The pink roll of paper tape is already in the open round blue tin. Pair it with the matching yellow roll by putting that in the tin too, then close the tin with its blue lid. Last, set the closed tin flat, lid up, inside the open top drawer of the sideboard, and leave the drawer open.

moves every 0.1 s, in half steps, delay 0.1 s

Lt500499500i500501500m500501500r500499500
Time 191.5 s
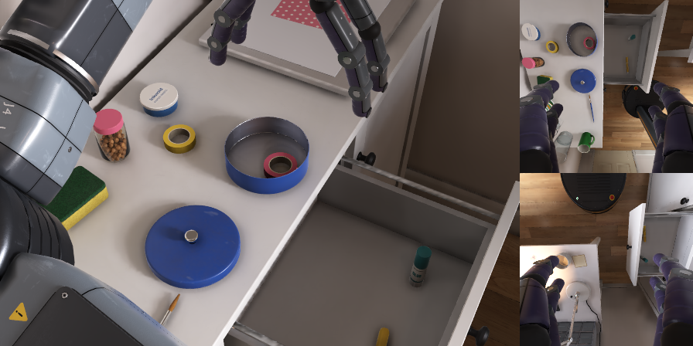C549 R604629345500600500413500549151t522413676i522587676m478587676r478413676e680580268 L506621394500600500587500451151t522588676i522412676m478412676r478588676e449593313

L497504503502498500500t500491500i500509500m500509500r500491500
L491512512504494501500t500488500i500512500m500512500r500488500
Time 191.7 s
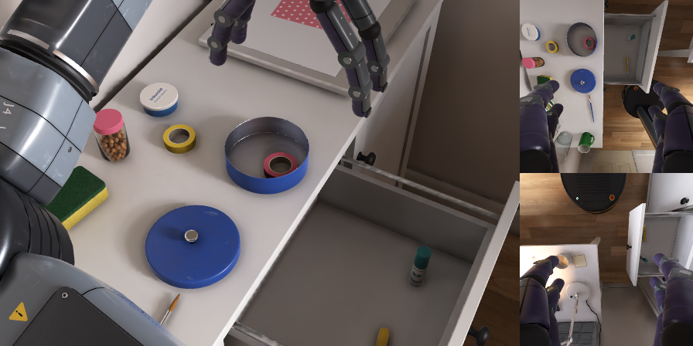C549 R604629345500600500413500549151t522413676i522587676m478587676r478413676e680580268 L506621394500600500587500451151t522587676i522413676m478413676r478587676e449593313

L481528526510484500500t500489500i500511500m500511500r500489500
L469544540516476502500t500492500i500511500m500511500r500489500
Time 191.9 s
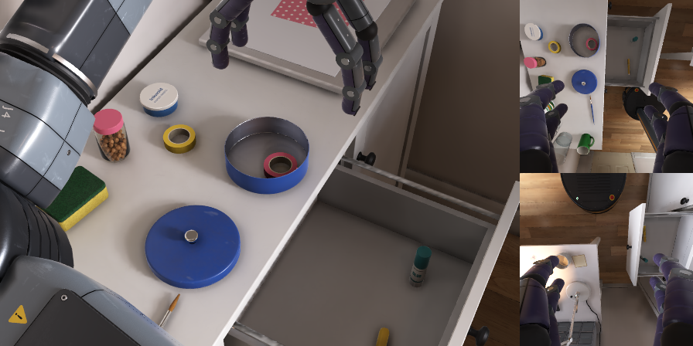C549 R604629345500600500413500549151t522413676i522587676m478587676r478413676e680580268 L505623396500600502589502454136t522577676i522423676m478423676r478577676e449594313

L461556550520472503500t500495500i500511500m500511500r500489500
L455562557524468502500t500495500i500511500m500511500r500489500
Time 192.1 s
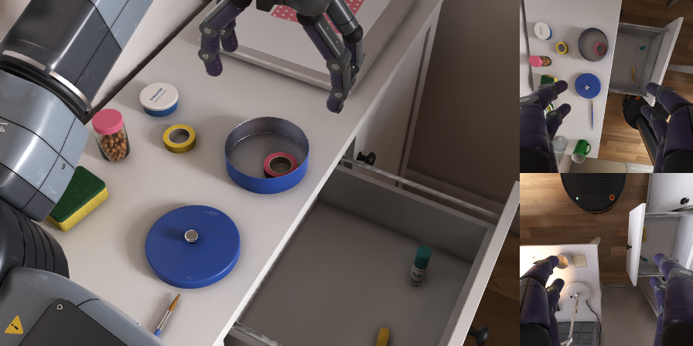C549 R604629345500600500413500549151t522413676i522587676m478587676r478413676e680580268 L501629401498600509593505464125t522573676i522429676m478429676r478572676e448596311

L454564559526464502500t500494500i500511500m500511500r500489500
L454566559526464502500t500493500i500511500m500511500r500489500
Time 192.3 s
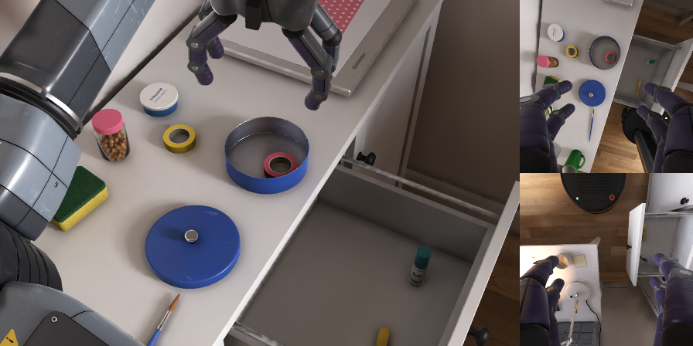C549 R604629345500600500413500549151t522413676i522587676m478587676r478413676e680580268 L495636408496598517597508477115t522570676i522435676m478435676r478565676e446598309

L454566561526464502500t500492500i500511500m500511500r500489500
L454566561526464502500t500492500i500511500m500511500r500488500
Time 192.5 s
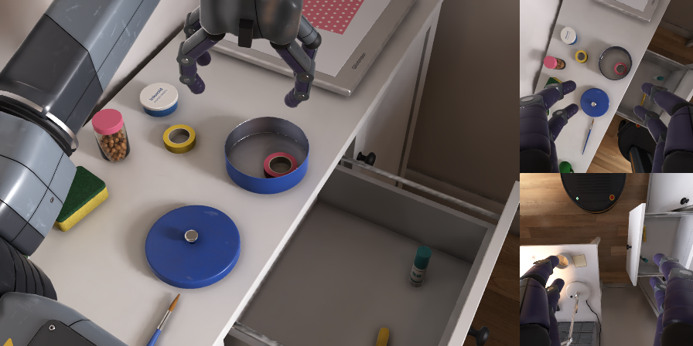C549 R604629345500600500413500549151t522413676i522587676m478587676r478413676e680580268 L490643415492596525599511492104t522565676i522442676m478442676r478558676e445600308

L454568561526464502500t500491500i500512500m500512500r500488500
L453570563526464502500t500491500i500512500m500512500r500488500
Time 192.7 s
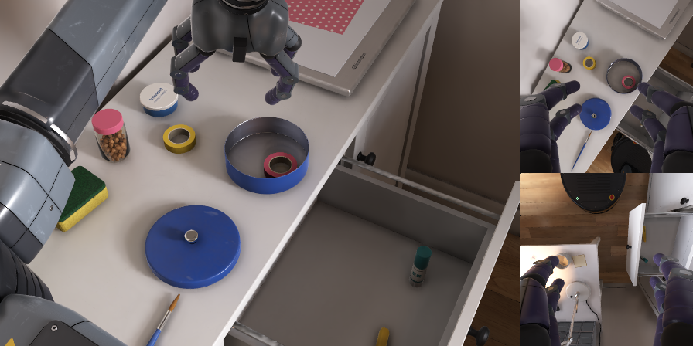C549 R604629345500600500413500549151t522413676i522587676m478587676r478413676e680580268 L485651422487594532599512507092t522560676i522449676m478449676r478551676e445601307

L455568565526464502500t500491500i500512500m500512500r500488500
L455568563526464502500t500491500i500512500m500512500r500488500
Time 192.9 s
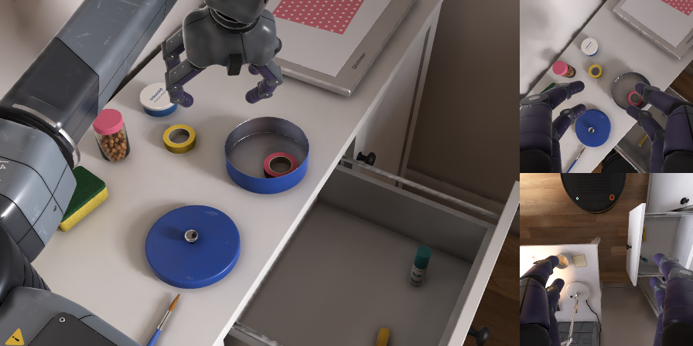C549 R604629345500600500413500549151t522413676i522587676m478587676r478413676e680580268 L479658430481590538597511522079t522554676i522456676m478456676r478544676e446601308

L456568561526466504500t500489500i500512500m500512500r500488500
L456566561526466504500t500488500i500512500m500512500r500488500
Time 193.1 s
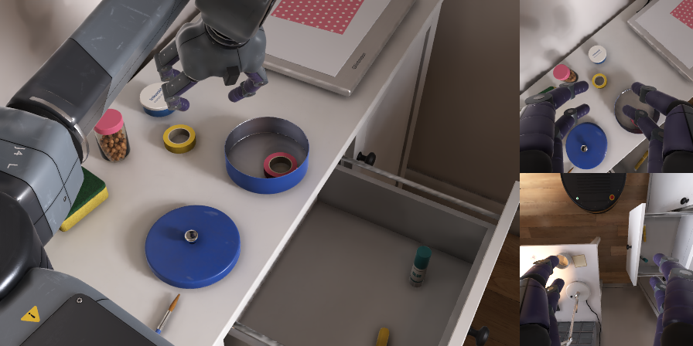C549 R604629345500600500413500549151t522413676i522587676m478587676r478413676e680580268 L474666437474586543593509536066t522548676i522463676m478463676r478537676e447599311

L458566562526466502500t500488500i500513500m500513500r500487500
L459568558526468502500t500488500i500513500m500513500r500488500
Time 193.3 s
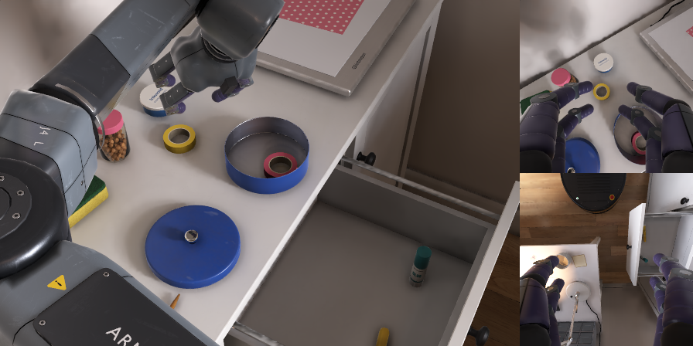C549 R604629345500600500413500549151t522413676i522587676m478587676r478413676e680580268 L469673444467582547587507549051t522540676i522470676m478470676r478530676e451597316

L465564547520474503500t500487500i500506500m500506500r500494500
L477556533514482501500t500487500i500505500m500505500r500495500
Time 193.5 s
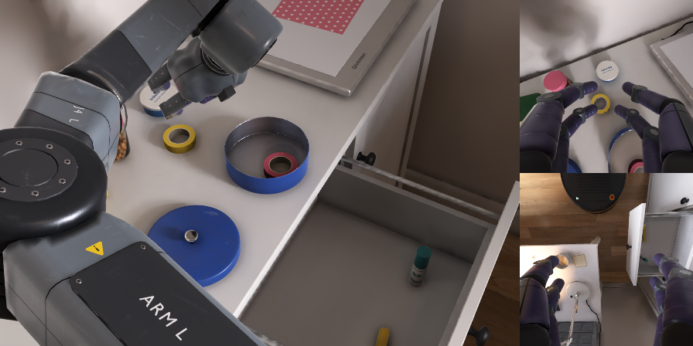C549 R604629345500600500413500549151t522413676i522587676m478587676r478413676e680580268 L464681450460577549580503560036t522533676i522478676m478478676r478522676e456595322

L489544518510490500500t500494499i500502499m500502499r500498499
L497528505t500492497i500516495m500516495r500484495e508514510
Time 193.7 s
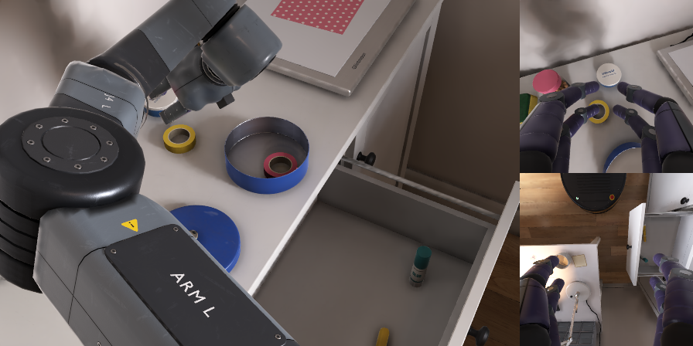C549 R604630345500600500413500549151t522413676i522587676m478587676r478413676e680580268 L462687454457575550576501564026t522524676i522479676m478479676r478521676e461595326

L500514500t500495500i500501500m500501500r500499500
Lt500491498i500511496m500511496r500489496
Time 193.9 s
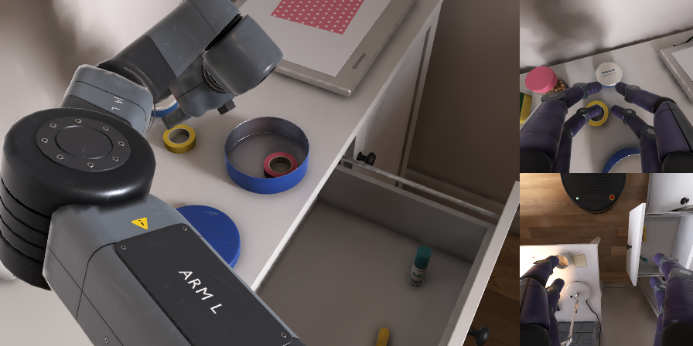C549 R604629345500600500413500549151t522413676i522587676m478587676r478413676e680580268 L462689454457575551576500565016t522521675i522487674m478487674r478514674e462596328

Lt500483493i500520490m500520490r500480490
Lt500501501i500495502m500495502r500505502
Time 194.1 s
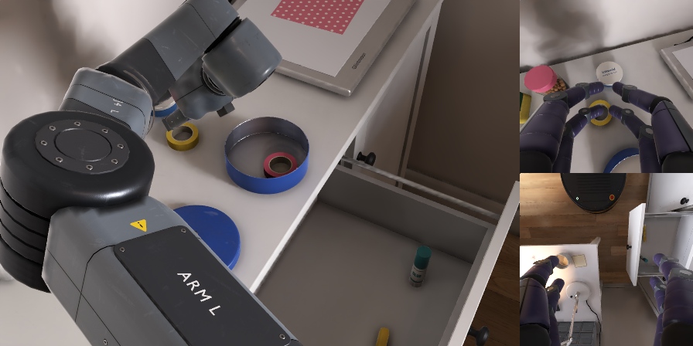C549 R604629345500600500413500549151t522413676i522587676m478587676r478413676e680580268 L462690454457574551576500565008t522516674i522489673m478489673r478511673e462597328

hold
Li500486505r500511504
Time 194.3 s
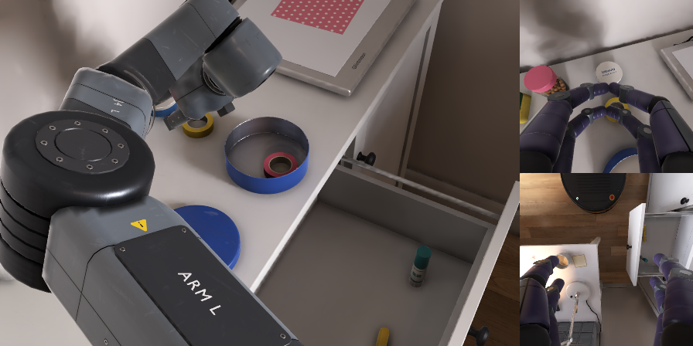C549 R604629345500600500413500549151t522413676i522587676m478587676r478413676e680580268 L462690454457574551576500565003t522514674i522492673m478490673r478510673e462597328

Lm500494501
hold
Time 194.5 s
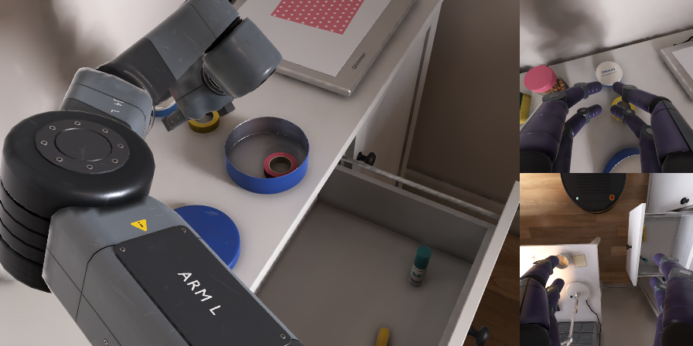C549 R604629345500600500413500549151t522413676i522587676m478587676r478413676e680580268 L462690454457574551576500565017t522519676i522482676m478483676r478518676e462597328

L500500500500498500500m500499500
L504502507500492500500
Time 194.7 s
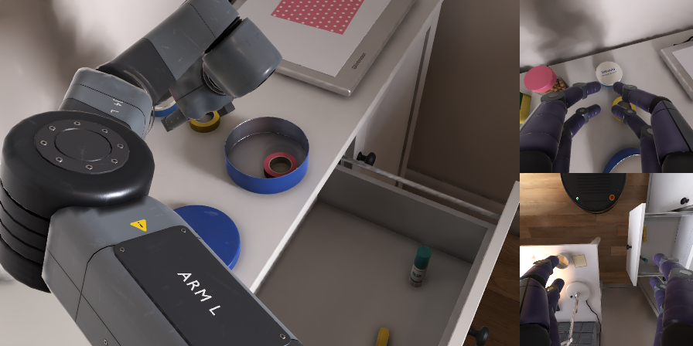C549 R604629345500600500413500549151t522413676i522587676m478587676r478413676e680580268 L462690454457574551576500565018t522519676i522481676m478481676r478519676e462597328

L509504515500484500500e532508529
L512506517500478500500e543510534
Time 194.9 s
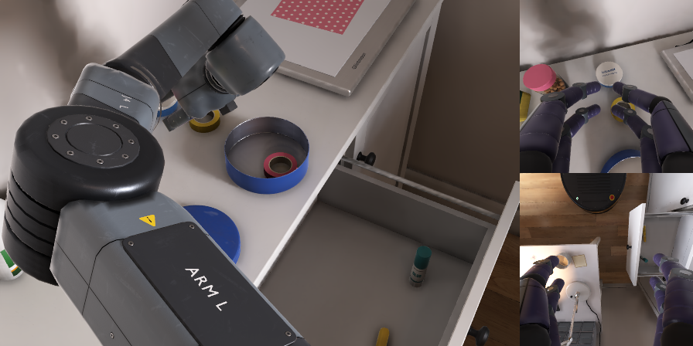C549 R604629345500600500413500549151t522413676i522587676m478587676r478413676e680580268 L462690455455574549573500568019t522519676i522481676m478481676r478519676e464597329

L513508516500476502500e551510535
L510502511500484502500
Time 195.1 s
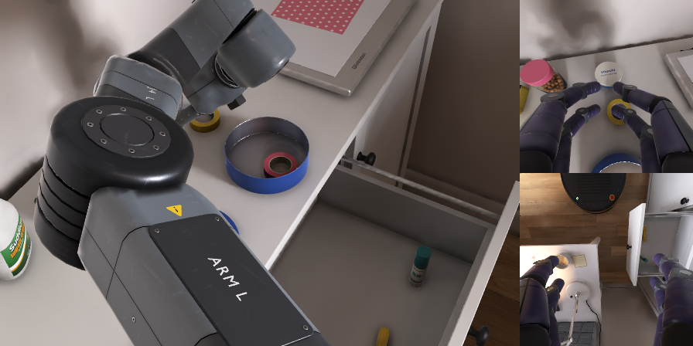C549 R604629345500600500413500549151t522413676i522587676m478587676r478413676e680580268 L463691457451575545567500574019t522519676i522481676m478481676r478519676e469598333

R500500498 L503500503
hold
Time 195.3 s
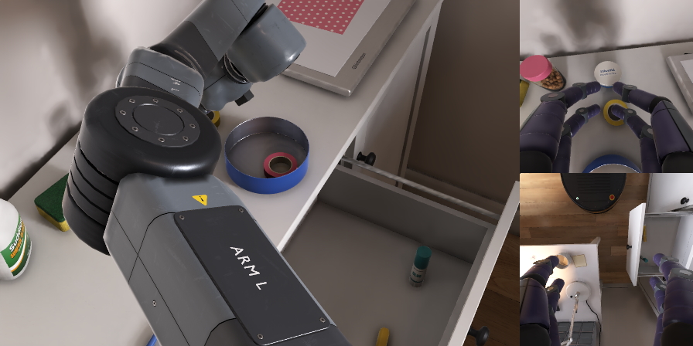C549 R604630345500600500413500549151t522413676i522587676m478587676r478413676e680580268 L464691458448574542563501578019t522519676i522481676m478481676r478519676e473599336

hold
hold
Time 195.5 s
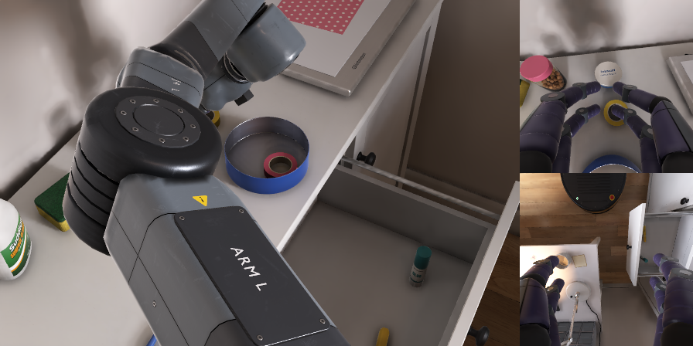C549 R604629344500600500413500549151t522413676i522587676m478587676r478413676e680580268 L464691458448574542563500578019t522519676i522481676m478481676r478519676e473599336

hold
hold
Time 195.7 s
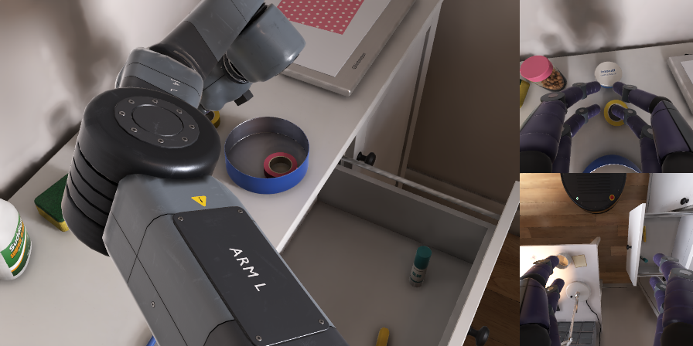C549 R604629345500600500413500549151t522413676i522587676m478587676r478413676e680580268 L464691458448574542563500577019t522519676i522481676m478481676r478519676e473599336

L502498500
hold
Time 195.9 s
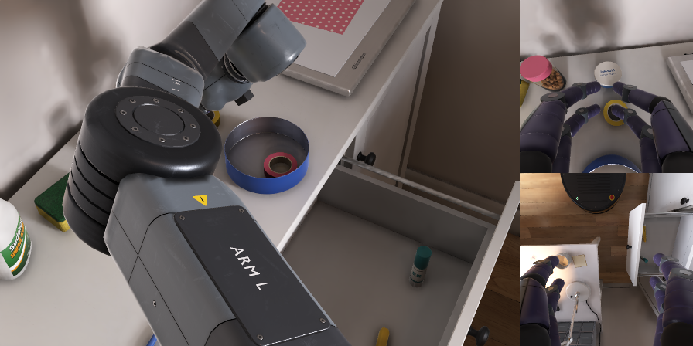C549 R604629345500600500413500549151t522413676i522587676m478587676r478413676e680580268 L464691458448574542563500577019t522519676i522481676m478481676r478519676e473599336

hold
L500506498
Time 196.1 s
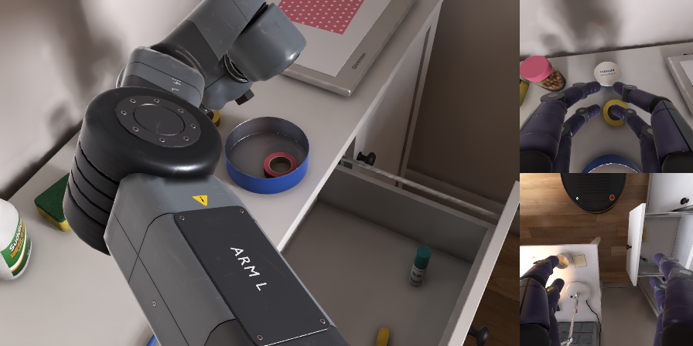C549 R604629345500600500413500549151t522413676i522587676m478587676r478413676e680580268 L464691458448574542563500577019t522519676i522481676m478481676r478519676e474599336

L500514498
L500524500
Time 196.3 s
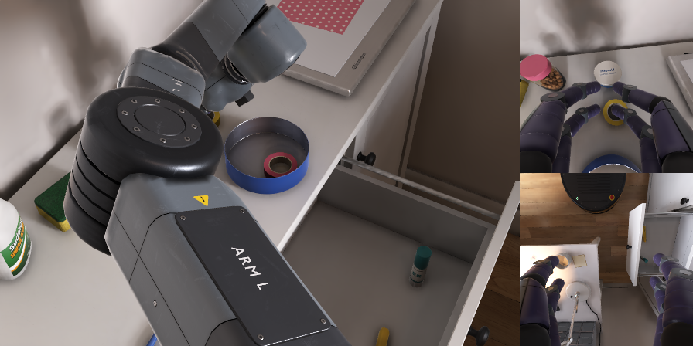C549 R604629345500600500413500549151t522413676i522587676m478587676r478413676e680580268 L464692458448574542563500577019t522519676i522481676m478481676r478519676e474599336

L500530498
L500526498
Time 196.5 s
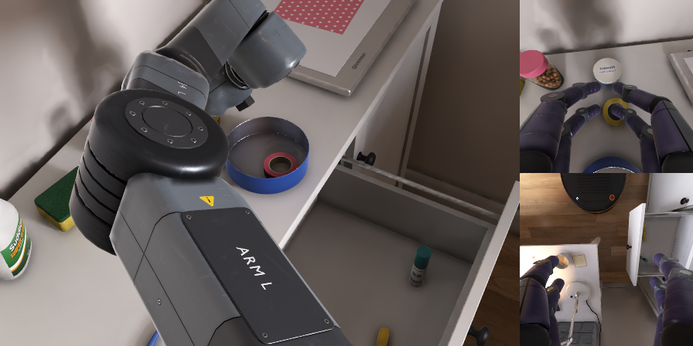C549 R604629345500600500413500549151t522413676i522587676m478587676r478413676e680580268 L464695458448574542563501577019t522519676i522481676m478481676r478519676e475600337

L502520500
L502512500
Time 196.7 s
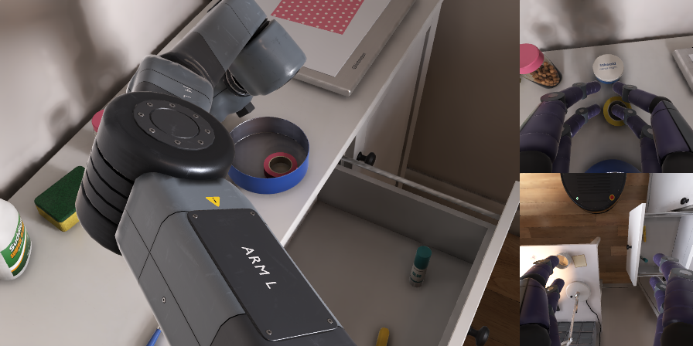C549 R604629345500600500413500549151t522413676i522587676m478587676r478413676e680580268 L464698458448574542563501577019t522519676i522481676m478481676r478519676e476601337

L500506498t500495500i500504500m500504500r500496500
L499504498m500505500r500495500
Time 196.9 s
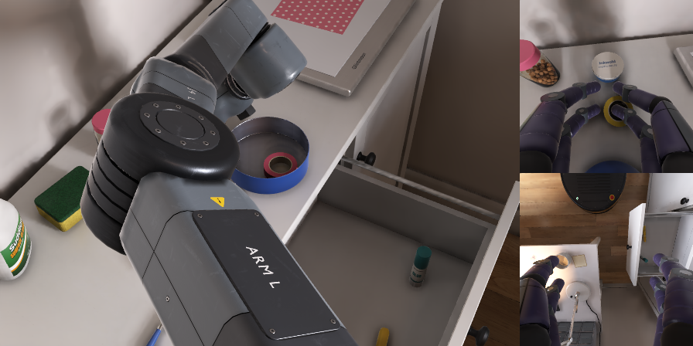C549 R604629345500600500413500549151t522413676i522587676m478587676r478413676e680580268 L465699458448574542563500577019t522519676i522481676m478481676r478518676e476602338

L498504500t500495500i500504500m500505500
Lt500495500i500505500m500505500r500495500
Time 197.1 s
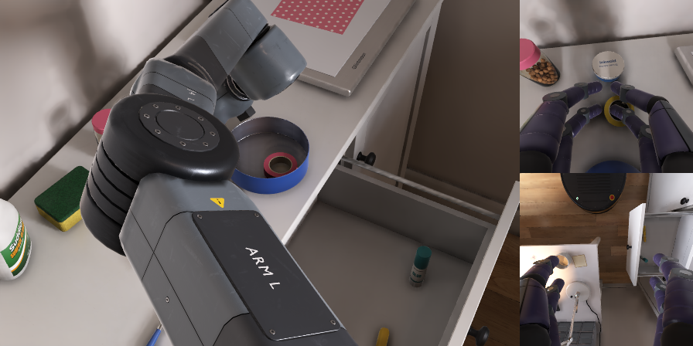C549 R604629344500600500413500549151t522413676i522587676m478587676r478413676e680580268 L465699458448574542563500577011t522515676i522484676m478484676r478515676e476602338

Lt500495500m500505500r500495500
Lt500495500i500505500m500505500r500495500
